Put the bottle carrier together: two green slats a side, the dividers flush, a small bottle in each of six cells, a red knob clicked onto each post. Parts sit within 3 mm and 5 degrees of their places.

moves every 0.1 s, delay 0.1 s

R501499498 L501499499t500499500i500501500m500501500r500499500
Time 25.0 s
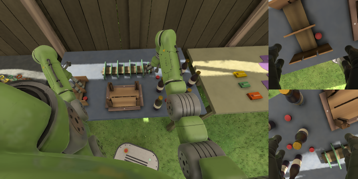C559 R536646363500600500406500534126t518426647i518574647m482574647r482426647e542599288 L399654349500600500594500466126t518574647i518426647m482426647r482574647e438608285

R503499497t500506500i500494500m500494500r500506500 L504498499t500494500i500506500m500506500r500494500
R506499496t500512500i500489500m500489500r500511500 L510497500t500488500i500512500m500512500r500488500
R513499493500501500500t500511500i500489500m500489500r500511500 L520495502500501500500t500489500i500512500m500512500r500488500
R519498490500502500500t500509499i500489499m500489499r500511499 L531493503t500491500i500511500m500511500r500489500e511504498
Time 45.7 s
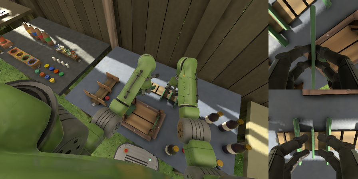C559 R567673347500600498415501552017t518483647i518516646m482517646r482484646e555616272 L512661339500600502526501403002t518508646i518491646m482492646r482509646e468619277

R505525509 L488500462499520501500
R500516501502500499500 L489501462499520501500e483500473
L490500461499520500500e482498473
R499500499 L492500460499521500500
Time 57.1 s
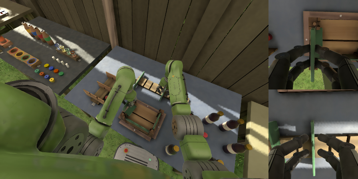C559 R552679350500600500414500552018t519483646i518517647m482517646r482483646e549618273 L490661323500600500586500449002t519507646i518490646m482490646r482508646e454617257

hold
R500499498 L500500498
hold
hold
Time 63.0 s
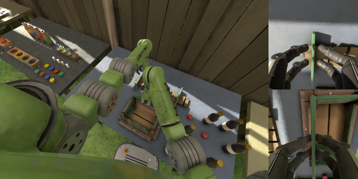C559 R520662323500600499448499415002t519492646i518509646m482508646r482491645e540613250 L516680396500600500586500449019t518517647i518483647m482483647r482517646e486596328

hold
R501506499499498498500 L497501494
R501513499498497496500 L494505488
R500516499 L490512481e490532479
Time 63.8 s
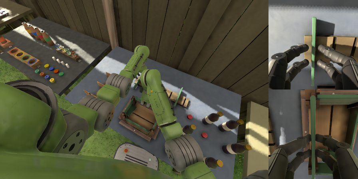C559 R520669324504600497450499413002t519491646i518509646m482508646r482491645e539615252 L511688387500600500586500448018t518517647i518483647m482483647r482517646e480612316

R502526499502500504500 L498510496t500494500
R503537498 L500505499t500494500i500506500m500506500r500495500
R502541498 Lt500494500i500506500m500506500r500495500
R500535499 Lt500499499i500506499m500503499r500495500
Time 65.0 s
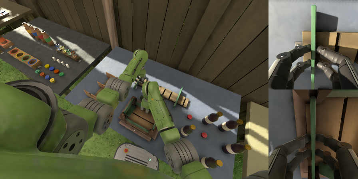C559 R520690324500600499450499413008t519488647i518512647m482511647r482488646e541625250 L510691386500600500586500448002t519509646i518491647m482492646r482509646e480614316

Ri500504500m500505500r500496500
L500499499
hold
hold
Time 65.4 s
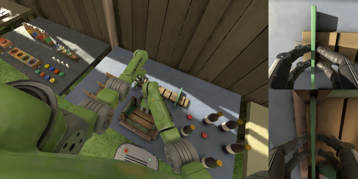C559 R520690324500600499450499413017t519484647i518517647m482517646r482483646e541625250 L510691386500600500586500448002t519509646i518491647m482492646r482509646e480613316

R500491499 L500492499
R500481499 L500482499
R501466499500501500500 L500469498500501500500
R503455500500503499500 L501460495500503500500
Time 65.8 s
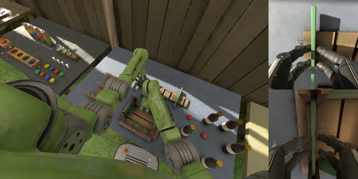C559 R520683323500600499450499413017t519484647i518517647m482517646r482483646e541622249 L510685386500600500585500448002t519508646i518491647m482491646r482509646e479613315

R509453504500508500500 L502456488500508500500
R515461508500514500500 L503458480500513500500
R520478512500518500500 L504470475499517500500
R522494513500519500500 L506484472499519500500
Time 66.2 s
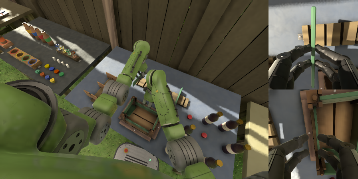C559 R526667327499600500436500423017t519484647i518517647m482517646r482483646e542617253 L511669380500600501576500435002t519508646i518491647m482491646r482509646e478612309

R523504513500519500500 L506492471499520501500
R522506513500519499500 L505495472499520501500
R522506513500520499500 L505495472499520500500
R522506513500520500500 L505495471500520500500
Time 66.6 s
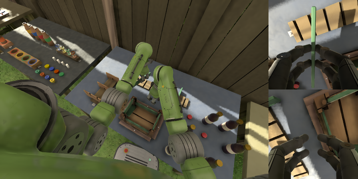C559 R535670333500600499417499444017t519484647i518517647m482517646r482483646e544618257 L513667368500600501555500417002t519508646i518491647m482491646r482509646e477616300

R522506511501520500500 L506494471500520500500
R522506510501519499500 L506495471499521500500
R523506508501519499500 L505495471499521500500
R523506506500520500500 L505495471499520500500
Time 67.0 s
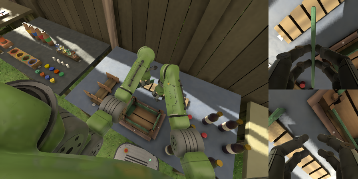C559 R544673337500600500405500469017t519484647i518517647m482517646r482483646e546619261 L515664357500600501528501404002t519508646i518491647m482491646r482509646e475618292

R524506504500520500500 L505495472499519500500
R525506501500520500500 L505495472500520500500
R525506499501519499500 L505495472500520500500
R525507497501519499500 L504494472499520501500
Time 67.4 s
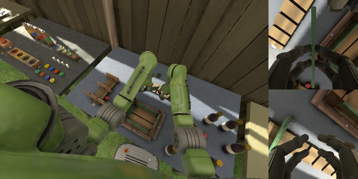C559 R555675338500600500400500497017t519484647i518517647m482517646r482483646e550621262 L516662346501600501501501400002t519508646i518491647m482492646r482509646e473620284

R525507497500519499500 L504494472499520501500
R526506497500520500500 L504495472500519500500
R525506496500520500500 L505495472500519500500
R525506496500519500500 L505495472499520500500
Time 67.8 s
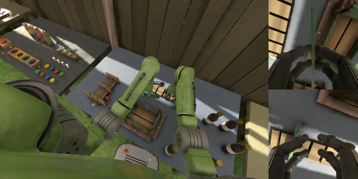C559 R565678337500600500403500525017t519484647i518517647m482517646r482483646e553623261 L518660334500600501473501404002t519508646i518491647m482492646r482509646e470621277

R525505497500519499500 L505495473499519500500
R524505497500518499500 L504497475499517500500
R518504497501514499500 L502504482500512500500
R511503498501509500500 L501510490500507500500
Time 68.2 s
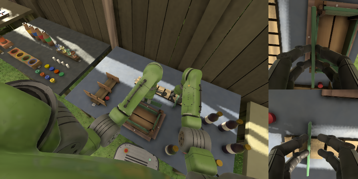C559 R574681336500600500412500548017t519484647i518517647m482517646r482483646e556625261 L520660325501600501451501413002t519508646i518491647m482491646r482509646e468621272

R505501499500505500500 L500510496
hold
hold
hold
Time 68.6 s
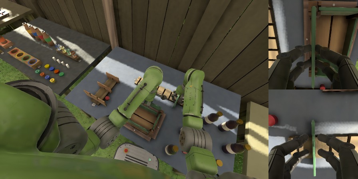C559 R576681336500600500415500552017t519484647i518517647m482517647r482483646e557625261 L520662324501600501449501414002t519508646i518491647m482491646r482509646e468623271

hold
hold
R502502503 L499502498498501498500
R505506508 L499505499497502496500
R509511516 L499508499
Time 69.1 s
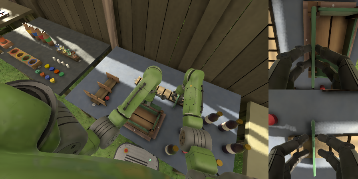C559 R577682338500600500414500552017t519484647i518517647m482517646r482483646e557625263 L520663324503600498448500415002t519508646i518491647m482491646r482509646e467623272

R511514521 L499510500e497502498
R510515519 L498509500500500499500
R508514513t500503500i500497500m500497500r500502501 L497508501
R504511506t500505500i500495500m500495500r500504501 L499513499502500502500
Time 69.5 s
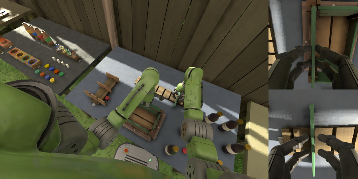C559 R581688345500600499414500552016t519484647i518516647m482517646r482483646e560623271 L519667324505600497447500415002t519508646i518491647m482492646r482509646e466624270

R501509501t500505500i500495500 L501521497503500504500
R500505499t500505500i500495500m500495500r500506500 L501523497502500504500
Rt500505500i500495500m500495500r500506500 L500520499t500482491i500526486m500525487r500476487
Rt500505500i500495500m500495500r500506500 L500511499t500494497i500509496m500509496r500491496
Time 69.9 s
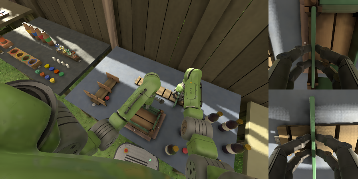C559 R582691345500600500414500552006t519490647i518511647m482511647r482489647e560623271 L519676324500600500447500415002t519508646i518491647m482491646r482509646e466628270

Rt500500499i500500499m500499500r500506500 Lt500501500i500499500m500499500r500501500
Rt500509496i500486494m500488494r500513494 Lt500501500i500499500m500499500r500501500
Rt500517491i500474486m500475487r500524486 Lt500502500i500499500m500499500r500501500
Rt500524487i500466479m500466479r500532479 Lt500502500i500498500m500498500r500502500
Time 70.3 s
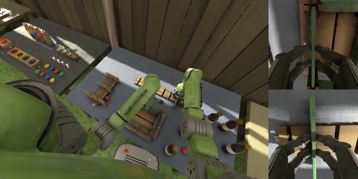C559 R582691345500600500414500552004t519491646i518510647m482510647r482491647e561623271 L520677324500600500447500415006t519510647i518489647m482489647r482511646e466628270

Lt500506500i500495500m500495500r500505500
Rm500468480 Li500494500m500494500r500507500
Lr500505500
R499499499 Li500498500r500502501
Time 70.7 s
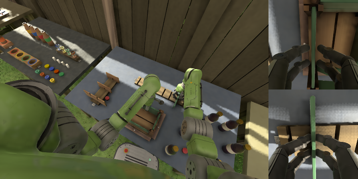C559 R582691345500600500414500552002t519492646i518510646m482509646r482492647e560623271 L520677324500600500447500415017t519516647i518483647m482484647r482517646e466628270

Lr500500501
Lr500499500
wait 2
R499491500 L499492499
R499481500 L498483499m500501500
R498468499501499500500 L490473501
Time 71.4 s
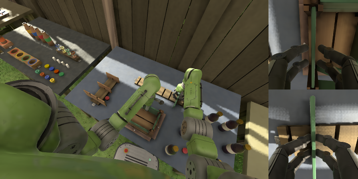C559 R581689345500600500414500552002t519492646i518509646m482509646r482492646e560623271 L519675324500600500447500415018t519517647i518483647m482483647r482517647e466627270

R497458497500498500500 L479469503
R492450493500495500500 L464479505
R485447490500492500500 L452493507
R476455484499487500500 L446502509
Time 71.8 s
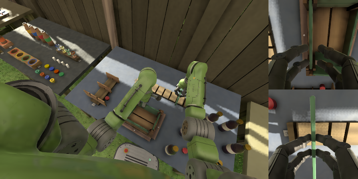C559 R579672344500600501412500547002t519492646i518510646m482509646r482492646e559618269 L509665326501600500447500415018t519517647i518483647m482484647r482516647e461624267

R469465479499483500500 L445504509
R465480476499480500500 L446504509
R464491475499479500500 L446504509500499501500
R464498475499479500500 L446504509
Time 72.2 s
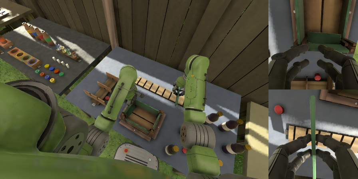C559 R567659336500600501403500525002t519492646i518510646m482509646r482492646e553616261 L487667331501600500447500415018t519517647i518483647m482484647r482516647e456625262

R465501476499479500500 L446504509
R465502476499479500500e489500477 L446504509
R465502476499480501500e490498477 L446504509
R465502475499480501500 L446503509
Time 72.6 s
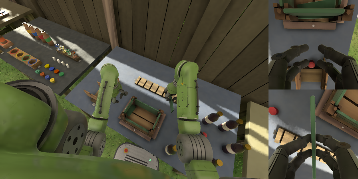C559 R552660327501600501400501496002t519492646i518510646m482509646r482492646e548617251 L465668335501600499448500415018t519517647i518483647m482484647r482516647e455627262

R465502475499480501500 L446503509
R465501476500480500500 L450503508
R465502476500479500500 L454503508
R465502476499479500500 L464502506500499501500
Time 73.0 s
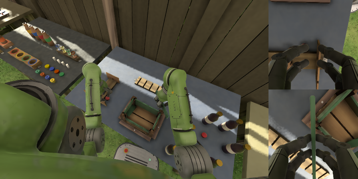C559 R538661318500600501406501467002t519492646i518510646m482509646r482492646e545617242 L444670339501600499448500415018t519517647i518483647m482484647r482516647e453628267

R465502475499480501500 L475501504
R465501476500480501500 L487501501
R466501475500480501500
R466501475499480501500 L500499499
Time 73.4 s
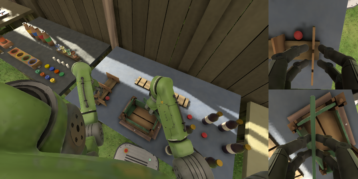C559 R523662308500600501419501441002t519492646i518510646m482509646r482492646e545618236 L435671341501600499449500414018t519517647i518483647m482484647r482516647e452629269

R467501476499480501500
R468501478500481500500
R470501479500483500500
R476501483500486501500
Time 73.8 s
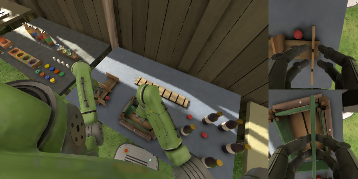C559 R509662300501600500438501421002t519492646i518510646m482509646r482492646e544618233 L435671341500600499449500414018t519517647i518483647m482484647r482516647e452629269

R483501487499490501500
R491500492499495501500
R497499497500498500500
hold
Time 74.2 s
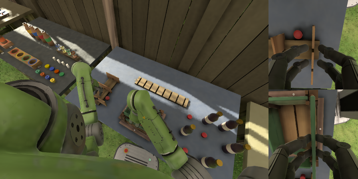C559 R503663295500600499449499414002t519492646i518510646m482509646r482492646e543618233 L435671341500600499449500414018t519517647i518483647m482484647r482516647e452629269

hold
R501500499500500501500
hold
R501503499499500499500 L499501500
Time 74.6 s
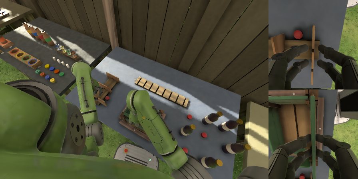C559 R503663296500600500449500414002t519492646i518510646m482509646r482492646e543618232 L435671341500600499449500414018t519517647i518483647m482484647r482516647e452629269

R501508500497499497500 L496505502
R501512500496499497500 L490511505
R501513500 L485517508501501500500
R500511500 L484520508
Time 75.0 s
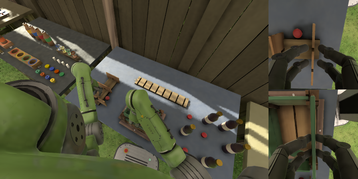C559 R503666296503600496450498414002t519492646i518510646m482509646r482492646e542618235 L432674343500600499449500414018t519517647i518483647m482484647r482516647e451631272

R498508500 L487519507
R498510499501500501500 L492515504t500494500i500506500m500506500r500495500
R501518498502500504500 L497512500
R503524497502500504500 L500507499t500494500i500506500m500506500r500495500
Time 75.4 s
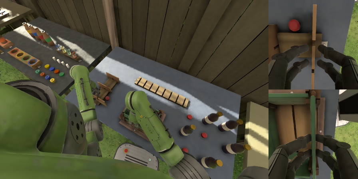C559 R502671296502600496450498414002t519492646i518510646m482509646r482492646e543622234 L428682346501600500448500415013t519514647i518485647m482486647r482515647e450634274

R502523498 L501503499t500494500i500506500m500506500r500495500
R501515499t500512495i500482492m500483492r500517492 Lt500494500i500506500m500506500r500495500
Rt500499500i500499500m500499500r500501500 Lt500499500i500506500m500506500r500495500
Ri500501500m500501500r500499500 Lt500495497i500508496m500508496r500494497
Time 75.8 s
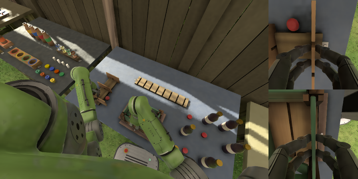C559 R503679296499600497450497414002t519492646i518510646m482510646r482491647e544625232 L428683346500600500448500415003t519509648i518490648m482491648r482510647e450634273

Rt500498500i500501500m500501500r500499500 Lt500486492i500520489m500520489r500481490
Rt500498499i500501499m500501499r500499499 Lt500477487i500530481m500530481r500470482
R501500499t500498500i500502500m500502500r500498500 Lt500475486i500533479m500533479r500467480
Rt500494500i500506500m500506500r500493500 Lm500532479r500468480
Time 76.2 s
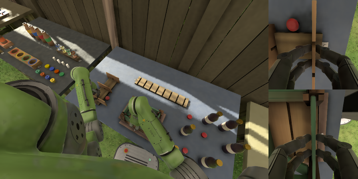C559 R503679296499600497450497414007t519489646i518512647m482512646r482489647e544625232 L428684346500600500448500415000t519508646i518492647m482493647r482509646e450634273

Ri500506500m500507500
Ri500503500m500504500r500496500 Lt500477487
R501500498 L501498499
hold
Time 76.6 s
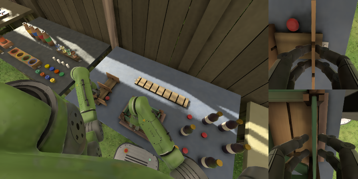C559 R503679296499600498450497414018t519483646i518517647m482517646r482483647e544625232 L428683346500600500448500415000t519507646i518492647m482493647r482508646e450634273

hold
R501499499
hold
R501498499 L501497499
R501492498 L501491499
R502484499501501500500t500497500i500503500m500502500r500497500 L501482499
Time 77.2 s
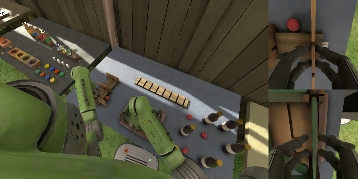C559 R503678296499600497450497414018t519483646i518517647m482517646r482483647e544625232 L428682346500600500448500415000t519507646i518492647m482493647r482508646e450633273

R508473502501503500500t500491500i500508500m500508500r500491500 L503470499
R517467506500506500500t500486500i500514500m500513500r500486500 L507461500
R531473511500512500500 L517455503500501500500
R543485516500516500500 L530457506500502500500
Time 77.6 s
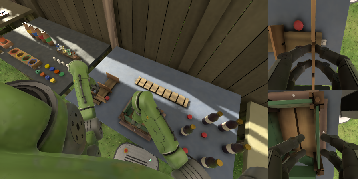C559 R510667298498600498442498419041t519471647i518528647m482528646r482472647e545620232 L431668347500600500448501415000t519507646i518492647m482493647r482508646e451627275

R549493518500519500500 L542467509500503500500
R549494518500519499500 L551479511499504500500
R549494516500519499500 L555487510499504500500
R549493515501519499500 L557490508500504499500
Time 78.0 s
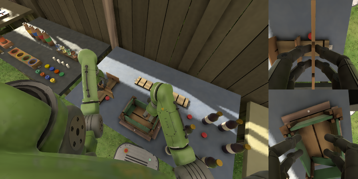C559 R530664305498600498422497437046t519469646i518531647m482530646r482469647e546619233 L450658351499600500443499418000t519507646i518492647m482493647r482508646e454619278

R549493512501519499500 L557492502500505499500
R549493510500519499500 L557492496500505499500
R550493508500519499500 L556492489501505499500
R550493507500519499500 L555491483501505499500
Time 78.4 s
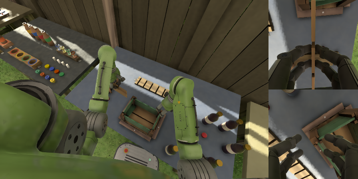C559 R550661310498600499408497460046t519469646i518531647m482530646r482469647e548618236 L474654349499600500438500422000t519507646i518492647m482493647r482508646e459615277

R550492505501519498500 L551491474500505499500
R549492503501519498500 L548491468499505499500e506496486
R549493500500519499500 L543492462500505499500e503500483
R550493499500519499500 L539493458500504499500e500501481
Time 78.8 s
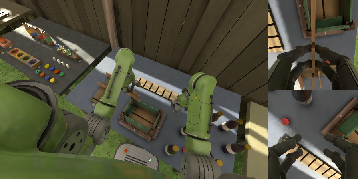C559 R568659311498600500401498483046t519469646i518531647m482530646r482469647e550617239 L491651339500600500433500426000t519507646i518492647m482493647r482508646e461613273

R550492497500518499500 L535493454499504499500e497500480
R549493495500518499500 L532494452499504499500e495501482
R549493493500519499500 L529498452499504499500e494501484
R550493491500519498500 L526504456499504499500e494503487
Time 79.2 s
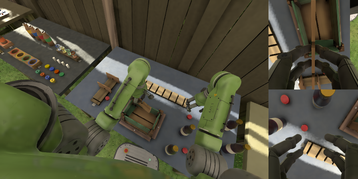C559 R592656309498600500401498513046t519469646i518531647m482530646r482469647e557615244 L507649318500600501428501430000t519507646i518492647m482493647r482508646e459614264

R550492489500519498500 L517511471
R550493488500519499500 L507515486499501500500
R549493488500518499500 L501511496
R545493488500517499500
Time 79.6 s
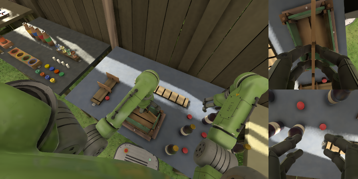C559 R612653305499600500408499539046t519469646i518531647m482530646r482469647e566613248 L511653310500600500427500432000t519507646i518492647m482493647r482508646e457617262

R534494490500513499500
R522496493500509499500
R509498496
R502498498 L499500499
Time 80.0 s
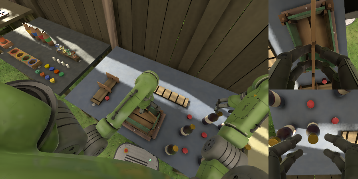C559 R623652301499600500414499552046t519469646i518531647m482530646r482469647e571611249 L511653310500600500427500432000t519507646i518492647m482493647r482508646e457617261

hold
hold
hold
hold
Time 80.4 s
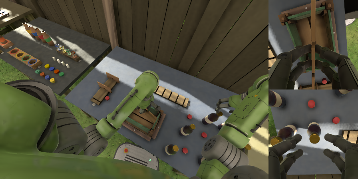C559 R623651301500600500414500552046t519469646i518531647m482530646r482469647e571611249 L511654310500600500427500432000t519507646i518492647m482493647r482508646e457617261

L498500499
R497499500
L498500500
hold
hold
